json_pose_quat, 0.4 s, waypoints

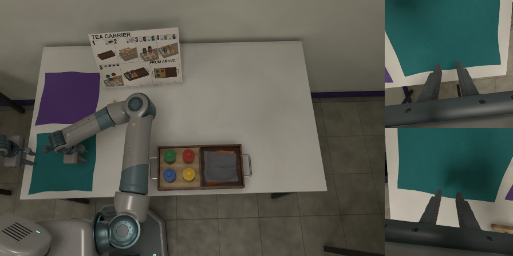R 430 9 75, 0 -1 -100, 100 -8 0, 34. L 449 249 75, 0 0 -100, -100 8 0, 34. Base. Camera 60 -456 1417, 32 -4 -95, -12 -99 0
{"right": {"position": [0.430, 0.009, 0.075], "rotation": [0.002, 0.735, 0.678, -0.002], "gripper": 0.034}, "left": {"position": [0.449, 0.249, 0.075], "rotation": [0.000, 0.679, -0.734, 0.001], "gripper": 0.034}, "base": [0.000, 0.000, 0.000]}

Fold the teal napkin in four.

{"right": {"position": [0.429, 0.008, 0.012], "rotation": [0.002, 0.735, 0.678, 0.000]}, "left": {"position": [0.446, 0.249, 0.012], "rotation": [-0.001, 0.679, -0.735, 0.003]}}
